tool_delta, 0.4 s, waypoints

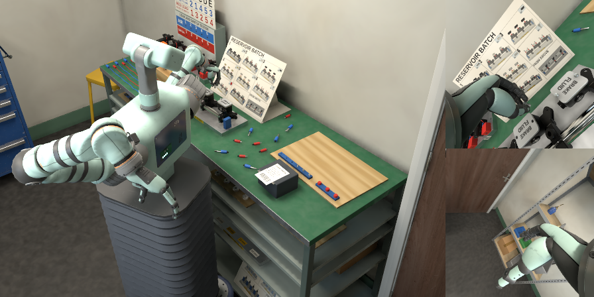R -184 779 812, 0 100 0, 88 0 -47, 81, tips 13 -10 103, 18 89 104, 3 90 105. L -88 1119 1983, -1 100 -1, -81 -1 -59, 3, tips 13 -31 104, 20 -48 105, 6 -46 105. Base. Camera 1284, -3 60 80, 100 4 0

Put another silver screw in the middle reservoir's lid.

R500501500501500500500 L471511525499498495498t500499499i500501500m500500500 B500500500
